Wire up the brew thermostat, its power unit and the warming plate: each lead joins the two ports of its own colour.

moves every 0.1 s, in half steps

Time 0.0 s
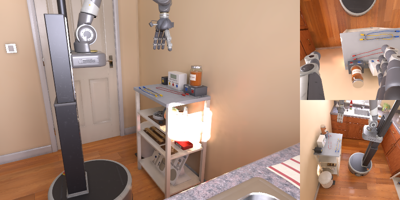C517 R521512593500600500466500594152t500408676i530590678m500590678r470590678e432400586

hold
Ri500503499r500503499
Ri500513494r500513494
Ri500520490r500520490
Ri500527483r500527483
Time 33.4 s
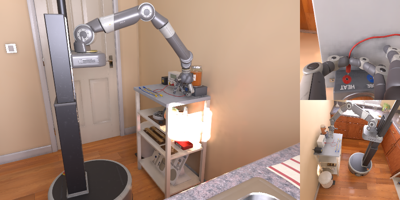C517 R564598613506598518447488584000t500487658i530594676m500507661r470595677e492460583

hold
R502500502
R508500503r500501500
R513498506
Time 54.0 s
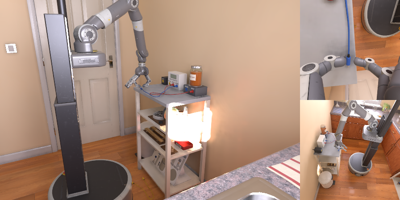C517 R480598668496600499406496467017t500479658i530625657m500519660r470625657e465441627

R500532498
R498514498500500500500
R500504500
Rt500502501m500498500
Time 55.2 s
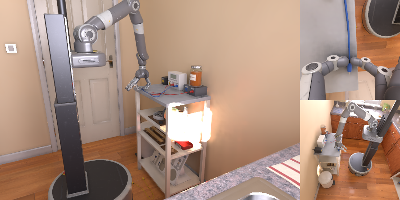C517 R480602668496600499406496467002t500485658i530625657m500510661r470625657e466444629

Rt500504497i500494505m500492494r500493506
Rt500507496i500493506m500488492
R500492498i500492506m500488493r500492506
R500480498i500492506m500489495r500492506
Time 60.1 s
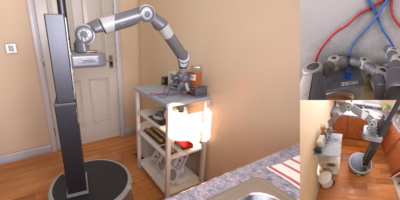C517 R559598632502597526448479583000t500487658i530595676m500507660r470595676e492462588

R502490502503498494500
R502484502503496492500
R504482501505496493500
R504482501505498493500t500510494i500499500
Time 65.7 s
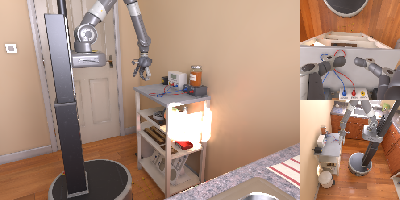C517 R484574634499600504453496588020t500477658i530624657m500521660r470625657e451415607

R404538505
R418558505
R434576504
R453590502
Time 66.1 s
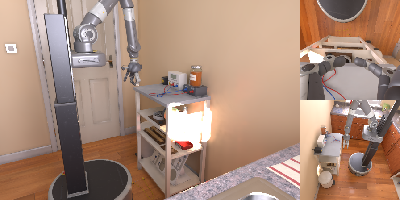C517 R466586635498600504453496588020t500477658i530625657m500521660r470625657e453421617

R473598501
R487602502
R496604499
R500604500
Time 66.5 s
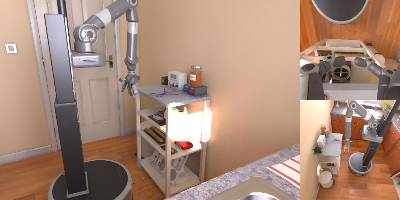C517 R462606635498600504453496588020t500477658i530625657m500521660r470625657e465441627

R500604500
R500600498e542604518
R500594498e534596512
R500576500e523578510
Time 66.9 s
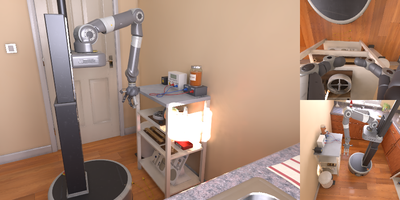C517 R462631635498600504453496588020t500477658i530625657m500521660r470625657e474464633

R500554500e515556505
R500530500e508532501
R500512500e504512499
hold
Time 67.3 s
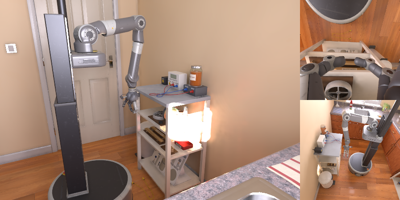C517 R462639635498600504453496588020t500477658i530625657m500521660r470625657e476472633

hold
B499500500
B489500500
B474500500
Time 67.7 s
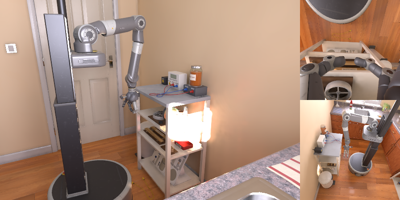C517 R461640635498600504453495588020t500477658i530625657m500521660r470625657e475472633

B461500500
B458500501
B464500501
B479500500
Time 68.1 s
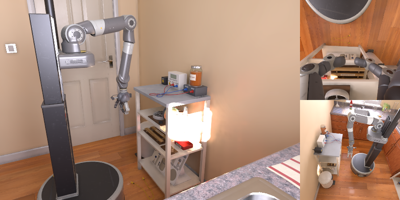C517 R444639629498600504453496588020t500477658i530625657m500521660r470625657e459472627

hold
hold
hold
hold
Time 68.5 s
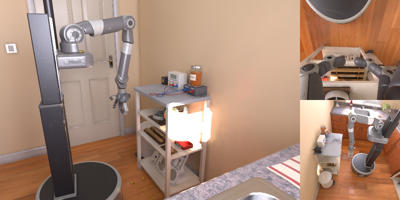C517 R444639629498600504453496588020t500477658i530625657m500521660r470625657e457472627

hold
hold
hold
hold
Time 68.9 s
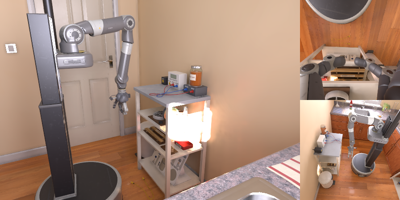C517 R443639628498600504453496588020t500477658i530625657m500521660r470625657e457472627

hold
R500504500
R500510500e500510500
R500516500e500516500
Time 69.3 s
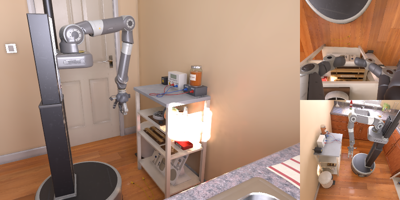C517 R443640628498600504453496588020t500477658i530625657m500521660r470625657e457473627

R500520500e500520500
R500526500e500528500
R498534500e500536500
R500540500e500540500
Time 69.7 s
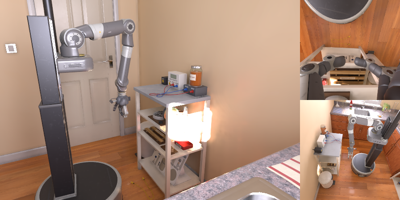C517 R443645628498600504453496588020t500477658i530625657m500521660r470625657e458479627

R500546500e500546500
R500550498e502552500
R500544500e502544500
R500534500e500534500
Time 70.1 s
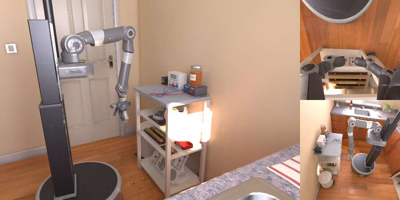C517 R443656628498600504453496588020t500477658i530625657m500521660r470625657e458490627

R500532500e498534500
R500540500e500540500
R500540500e500540500
R500538500e500538500
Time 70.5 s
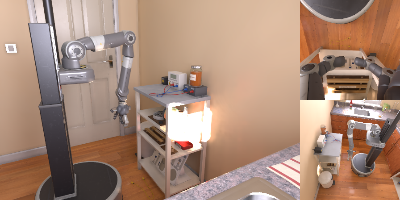C517 R443665628498600504453496588020t500477658i530625657m500521660r470625657e458498627

R502536500e500536500
R500536500e500536500
R500536500e500536500
R500536500e500536500
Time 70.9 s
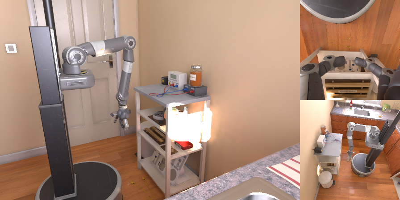C517 R443673628498600504453496588020t500477658i530625657m500521660r470625657e458506627

R500536500e500536500
R500538500e500538500
R500538500e500538500
R500538500e500538500
